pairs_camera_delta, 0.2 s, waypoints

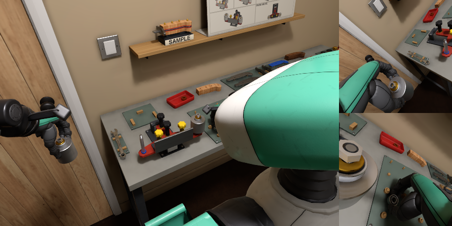R 199 56 888, 4 78 62, -18 -61 77, 20, tips 15 29 124, 24 64 125, 6 65 125, -10 40 60, -21 40 55. L -291 87 575, 5 78 62, 11 62 -78, 45, tips 13 -15 124, 24 -76 125, 6 -75 125, -10 -43 56, -22 -42 51. Base. Camera 627, -5 -79 -62

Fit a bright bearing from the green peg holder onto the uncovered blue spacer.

R: position x=-1 y=-19 z=-16 rotation rx=+0.2 ry=-0.3 rz=-0.4 grip=-14 thumb thumb_x=+2 thumb_y=+18 thumb_z=-6 index index_x=-1 index_y=-8 index_z=-2 middle middle_x=+0 middle_y=-8 middle_z=-4 ring ring_x=+0 ring_y=+0 ring_z=-2 little little_x=+0 little_y=+0 little_z=-2 | L: position x=+0 y=-1 z=-1 rotation rx=+0.0 ry=-0.4 rz=-0.2 grip=-15 thumb thumb_x=+6 thumb_y=-43 thumb_z=-15 index index_x=-2 index_y=+23 index_z=-6 middle middle_x=-1 middle_y=+22 middle_z=-9 ring ring_x=+0 ring_y=+0 ring_z=+0 little little_x=+0 little_y=+0 little_z=+0 | base forward=-1 left=+0 turn_left=+0.0
